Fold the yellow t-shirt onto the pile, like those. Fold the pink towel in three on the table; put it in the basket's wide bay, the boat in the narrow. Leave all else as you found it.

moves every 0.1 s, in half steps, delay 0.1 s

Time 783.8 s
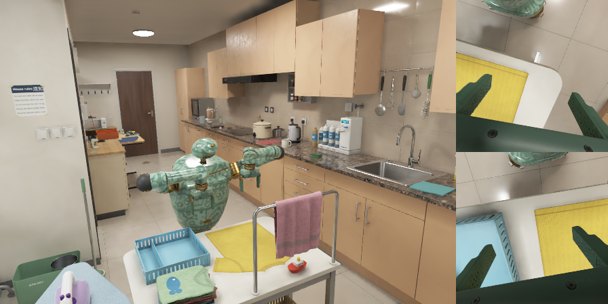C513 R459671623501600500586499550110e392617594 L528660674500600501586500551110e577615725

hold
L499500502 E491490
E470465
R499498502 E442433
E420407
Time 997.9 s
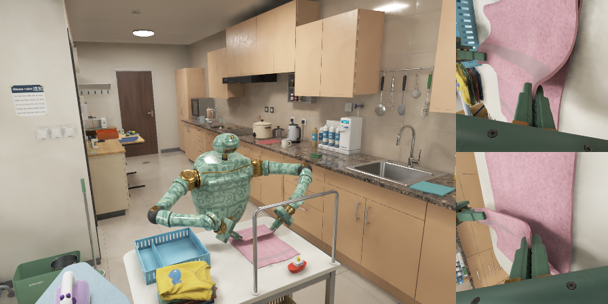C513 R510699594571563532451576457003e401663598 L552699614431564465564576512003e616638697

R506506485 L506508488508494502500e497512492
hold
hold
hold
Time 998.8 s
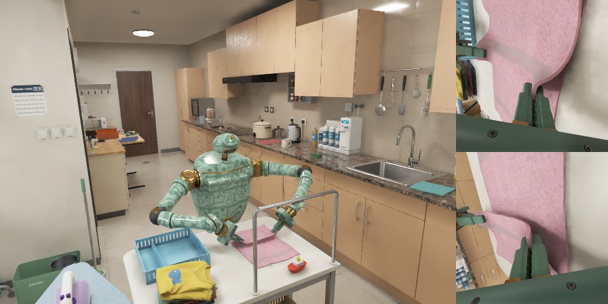C513 R511700591570564532448576462003e403664597 L553701612432564465563576518003e615641694

R495502504500502500508 L493502505498498499508
R494500503501500503516 L495500504500498500516
R495500502 L498498504500500500500
R493500501500500500504 L498500504500500500504
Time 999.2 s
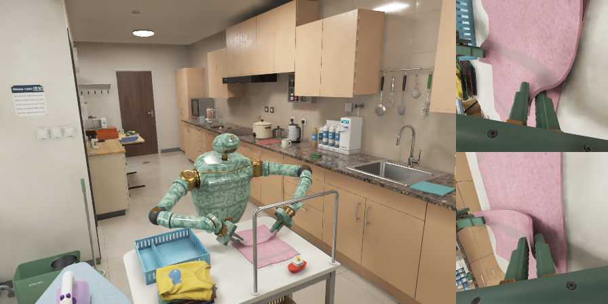C513 R510701592570564531447576462019e403664598 L552701612432564464563576518020e615641695

R491500500499500502500 L503500504499500497500
R489498499496500503500 L506496505500500496500
R487496495496500503500 L512494508503500495500
R481494493498500504500 L517494511503500495500
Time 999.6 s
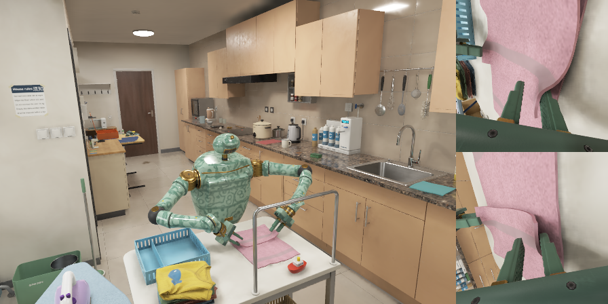C513 R508701592569565531446575461023e401663598 L552701613433565464564575518024e616640695

R476492490497500505500 L521494511500502496500
R474492489495500504503 L525494513500502496503
R475492487498498504500 L528492515502500496500
R475492487498498504500 L527492514502500496500
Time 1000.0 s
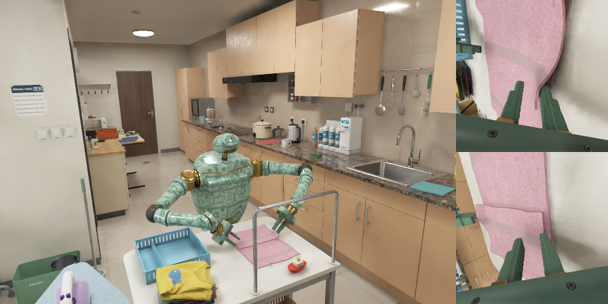C513 R504699590567568529444572460027e398661599 L557700615435568465567572518027e616639698

R486494493 L516494508
hold
hold
hold
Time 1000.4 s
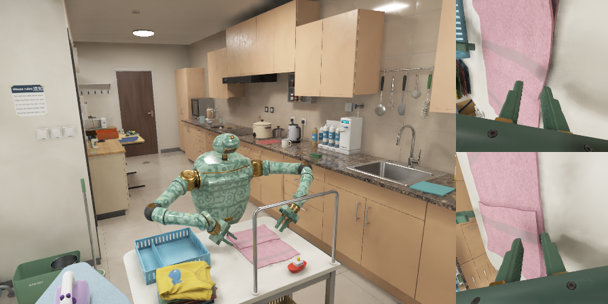C513 R500698588566569529443571459026e397659599 L561699617437569466568571519027e617638701

hold
R501492498496496500508 L501492498498504495507
R503486495490492502500 L505484494496508491500
R505482491488490501500 L506482492494510490500
R506482489488490501500 L505482491494512490500
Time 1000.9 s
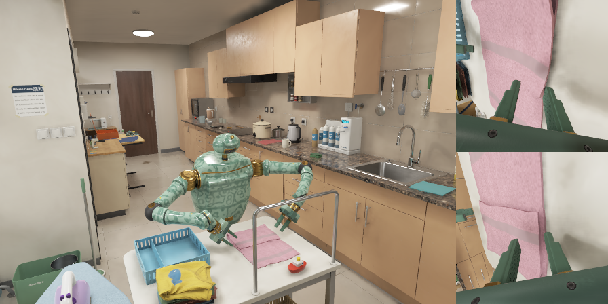C513 R501697587565571529444569455034e398658598 L561698616438571467571569516034e617637700

R506482489487488503500 L506482489494512490500
R506482488487488503500 L507480486495512488500
R509484487487488502500 L509482487493512487500e493482483
R510484485486486502500 L510484485493512487500
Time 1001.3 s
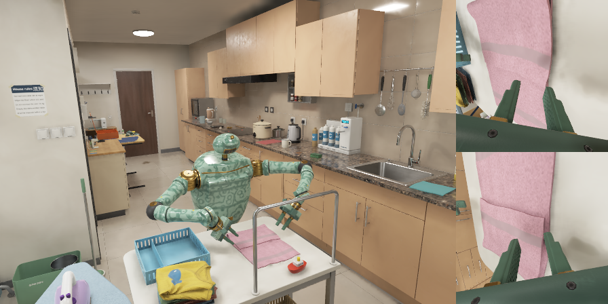C513 R502693585561574527448564444034e401656596 L563694614441574469577564506034e616634698

R510484480484486501500 L511486483493514487500
R511488479486486502500 L510486480493514487500
R513490480486486502500 L511490479491514486500
R514492478484486501500 L512492477491516486500
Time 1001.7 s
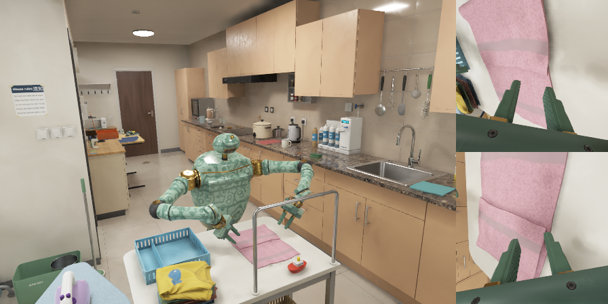C513 R504690580558578526453557432034e406653594 L565691610444578471582557495034e615632694

R516496474482480504500 L513496475493520483500
R521498473481474506500 L511498470492526480500
R526500471478470507500 L509498462493530478500
R531500466478470507500 L507500456493530478500
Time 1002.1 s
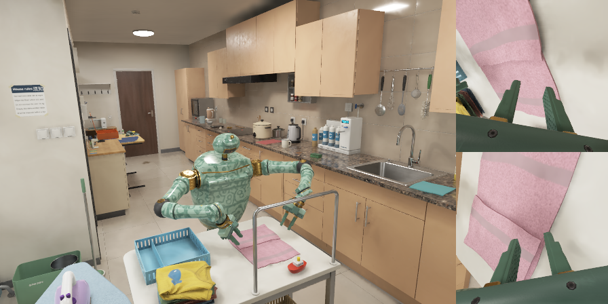C513 R508690575552582524463546419034e413650591 L568690604450583474586546478034e612631687

R534498466478470507500 L506500454491528478500
R536498465476470508500 L505500451491528478500e462490442
R535498467476470508500 L503500450492530476500e458492442
R534500468478470509500 L501500451492530476500e457500444
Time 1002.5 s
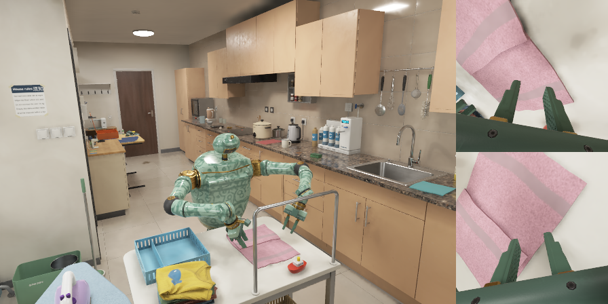C513 R515690567542589521482530407034e427645588 L570691594458589480585530457034e605630675

R534500470478470507500 L501500455493530478500e458502451
R529500474478472507500 L501500462493528478500
R524500479483474507500 L500502466494526481500
R521502482487478507500 L500504470498522486500
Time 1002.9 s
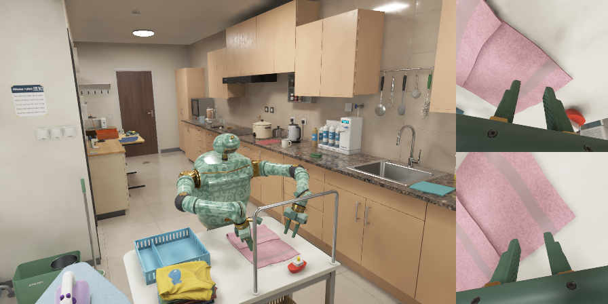C513 R522690561532594515502515401034e441641587 L570691584469594484576515437034e595631664

R521506482490480506500 L500508473500520487500
R520510483492480507500 L499510475499520488500
R519510485492480507500 L499512477499520488500
R518512487490480506500 L500512478499518488500
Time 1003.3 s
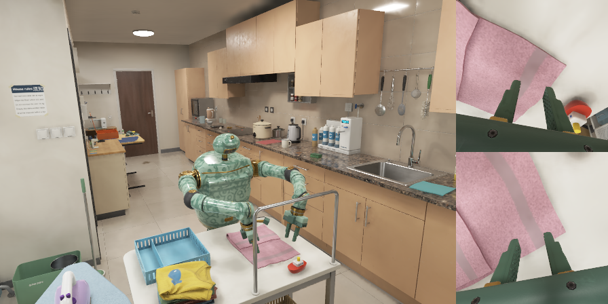C513 R527692557525596512518508402034e452639589 L570693578475596488566508425034e586633656

R515514488490482506500 L499514479499518488500
R514516489492482507500 L498516483499518488500
R514516491492482507500 L499514484499516488500
R513514493493484505500 L499514484500516491500
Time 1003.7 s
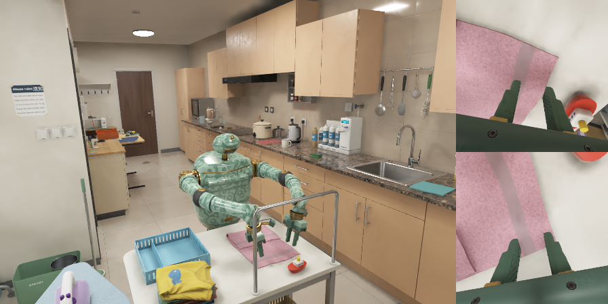C513 R530695554518598510532503405034e463639593 L570696573482598491555503416034e576636650

R510514494493486505500 L498514486500516491500
R507514495493486505500 L496514491500514491500
L497510496e463512490
L500502500499502497500e484504496
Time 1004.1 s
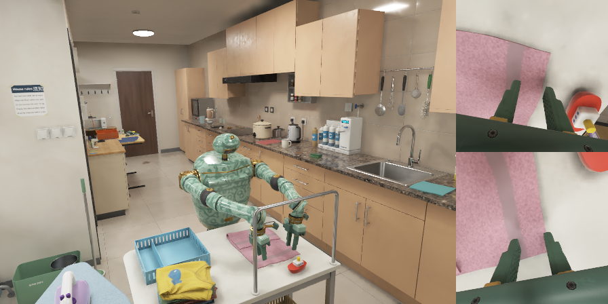C513 R533699552513599507542501409034e471640597 L570699570487599494545500411034e564641645

R500498500 Le497500501
hold
hold
hold
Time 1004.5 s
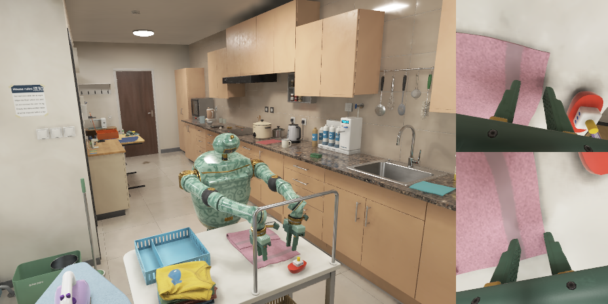C513 R533699552513599506543500410034e472640598 L570700570488599494544500410034e562641645

hold
R499506502 L499506502
R499516502 L499516502e517506507
R498524504500498500500 L499524502497500501500e527510505
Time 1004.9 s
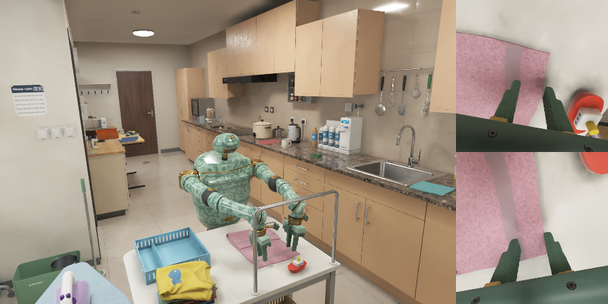C513 R533700552513599506543500410034e472641597 L570701570488599493544500410034e562641645

R498526504 L500524500e523510507
R498522504 L499520502497500501500e515510506
R499518502 L498518504
R499508502 L499510502
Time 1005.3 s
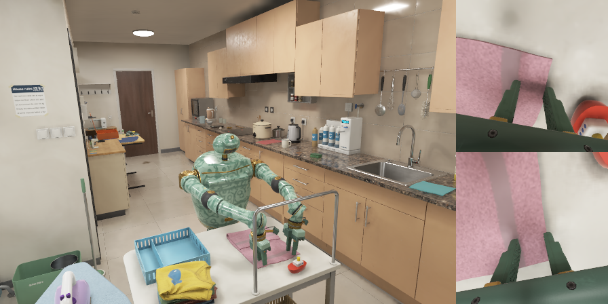C513 R533705553513599506544500410034e471644597 L569706570487599492544498410034e566644646

hold
hold
hold
R502500501
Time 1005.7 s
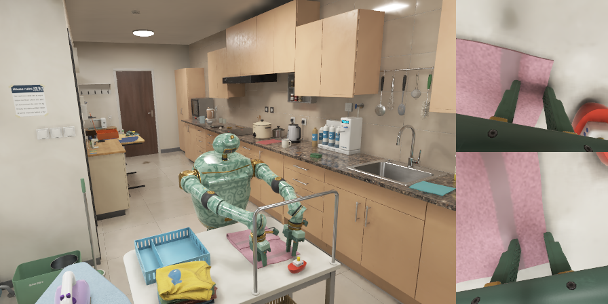C513 R532706553513599506544500410034e471644597 L569707570487599492544498410034e567644646

R502502501 L499500502
R501504503 L499504502
R499504502 L500506500
R500506500 L498504499
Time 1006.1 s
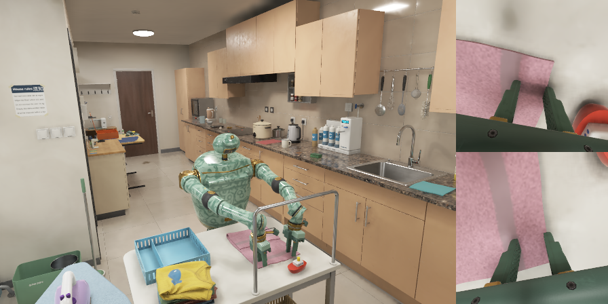C513 R533707553513599506544500410034e472645598 L570708571487599492544498410034e567645646

L498504499
R499504502 L498506499
hold
R500506500500500500495 L497506501499500502496
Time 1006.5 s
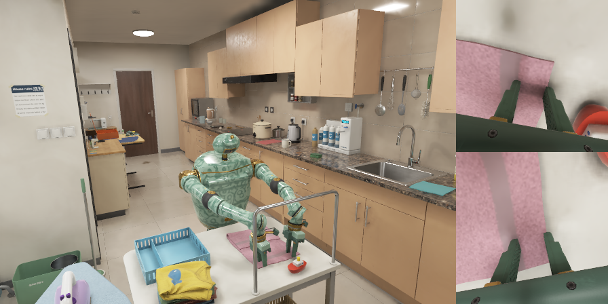C513 R533707553513599506544500410034e472645598 L569708570487599492544498410034e565645646

R499506502
R498506504500500500495 L498504504500500500494
R497506505 L497504505
R497506505500500500495 L497506505500500500496
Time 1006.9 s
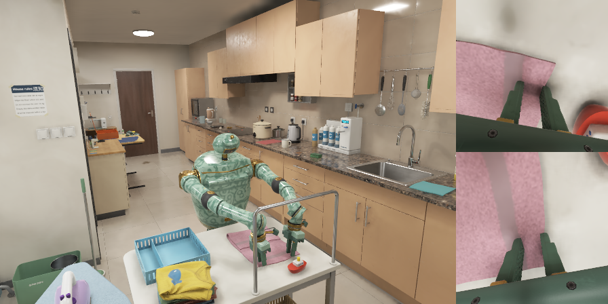C513 R533707553513599506544499410025e471645597 L569708571487599492544498410024e567645646

R496504507 L497506505
R496506507502500501496 L497506505500500500495
R496506507 L497504505
R497504505500500500495 L497506505500500500496
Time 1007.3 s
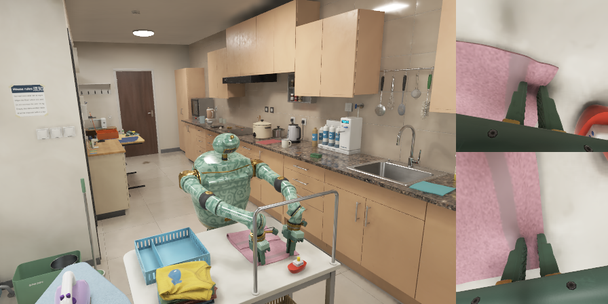C513 R532707554513599506544500410016e469644596 L569708572487599491544498410016e571644648

R496506507 L497506505
R496506507502500501494 L496504507502500501494
R496504507502500501494 L495506509502500501494
R496506507 L498506508
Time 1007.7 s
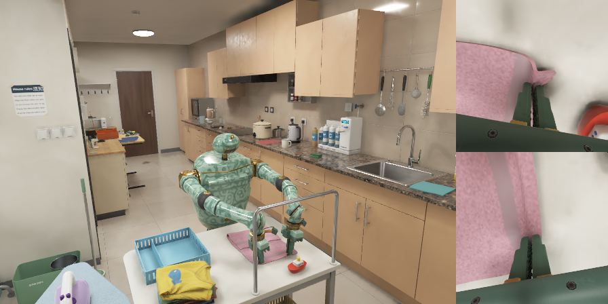C513 R532707555513599506544500410004e467644595 L568708573487599492544498410005e573644649

hold
L500506504
hold
hold
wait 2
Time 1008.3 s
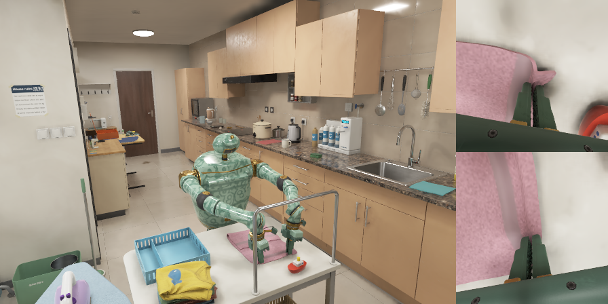C513 R531707556513599506544499410004e466644594 L568708573487599491544498410005e575643650

R498504504
R496498507498502499500 L498498508499500497500
R493488510496502498500 L495486513497500496500
R490476515495500497500 L494474515496500495500
R489468517493500496500 L493466517496500495500
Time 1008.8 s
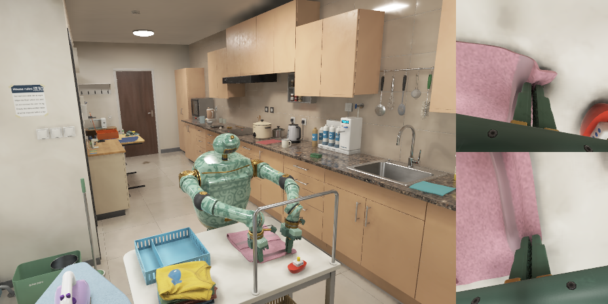C513 R531705557514599504543497410003e462643593 L567706575488599490544496410005e579642651

R492470516493502496500 L493468517496500495500
R494476512495502497500 L494474515496500495500
R496486507 L497486510
L500494504
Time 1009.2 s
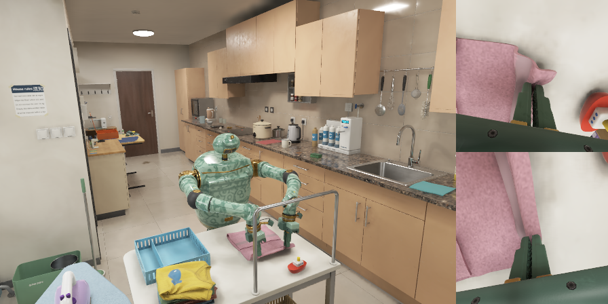C513 R529699560516599499543492410003e455640590 L566700578492599486544491410005e585636655

R497500501500500500500
hold
hold
R498486504496500500500 L497486505496500498500
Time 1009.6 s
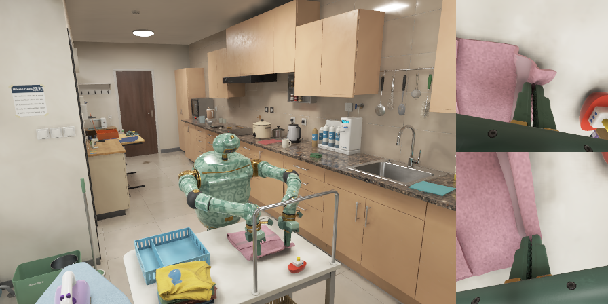C513 R529699560516599499543492410003e454639590 L566700578492599486544491410005e585636656

R495474509492500498500 L494474511494498495500
R492464516488500496500 L493462519490498493500
R489460521484502496500 L489460521488498492500
R486458527482502495500 L488460528487498491500
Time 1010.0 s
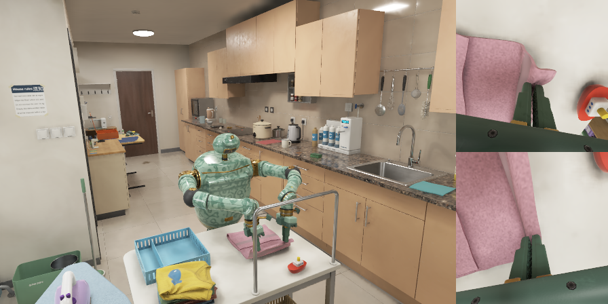C513 R528694562518598492542485411003e450636589 L564694580495598480544484412005e589632658

R484462530482502495500 L485462533486498488500e523454530
R482466536480502494500 L482464536484498487500
R481472537479500496500 L481470537486498488500
R483478534483500498500 L483478536488500489500
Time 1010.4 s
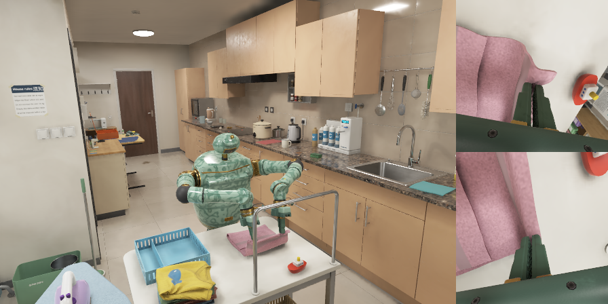C513 R525686569522595477540470413003e442631588 L561687587504595469544470415004e594623665

R485484528488502498500 L486484531489500490500
R491492518492502498500 L493492519
hold
hold
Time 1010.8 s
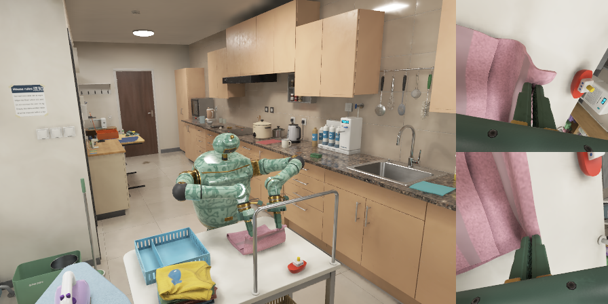C513 R523683574524592469539462416003e437628588 L559684592509592463542463417004e596618669

hold
L499498502
R497498501 B498500500
B489501500
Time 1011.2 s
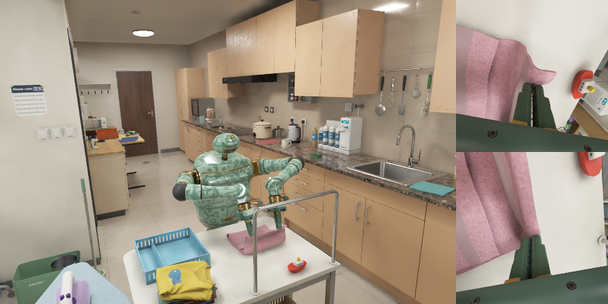C513 R523683574523592469539462416003e438628588 L559684592509593463542463417004e596618669

B474501501
B461501501
B455500501
B455500501
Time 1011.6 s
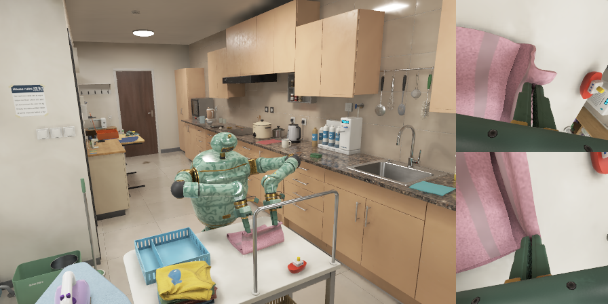C513 R518683586523592469539462416003e434628597 L554684604509593463542463417004e592618678

B466501501
B481501500
hold
hold
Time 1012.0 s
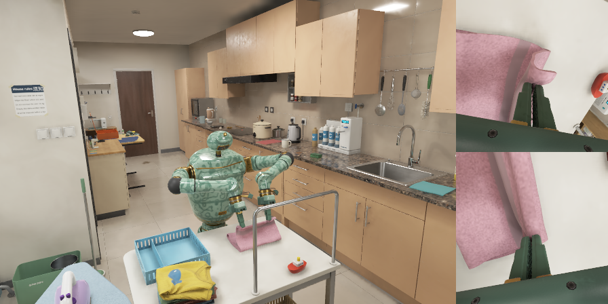C513 R513683597524592469539462416003e427628610 L548684615509593463542463417004e586618691

hold
hold
hold
hold
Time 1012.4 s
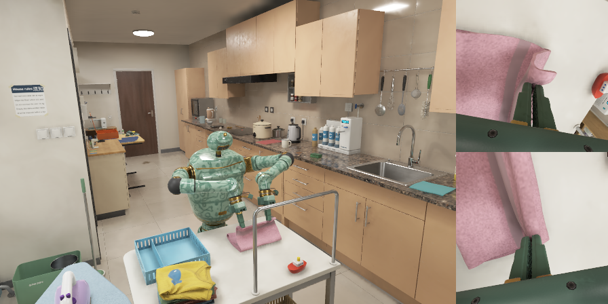C513 R513683596524592469539462416003e427628610 L548684614509593463542463417004e586618691

hold
R499498502 L499498502
hold
hold
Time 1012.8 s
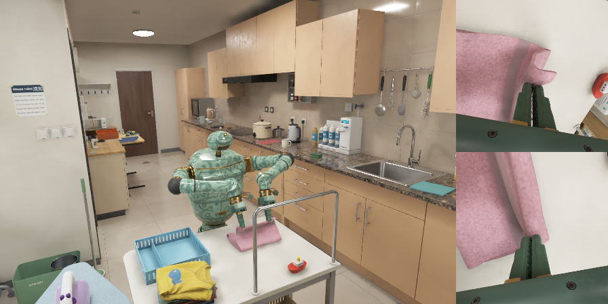C513 R513683596523592470539462416003e427628610 L548684614509593463542463417004e586618691

R495504509495500497500 L495504509495500497500
R489508517488500496500 L492510516490500493500
R485514524484500496500 L488514523486500488500
R484518526480500494500 L486518527484500487500
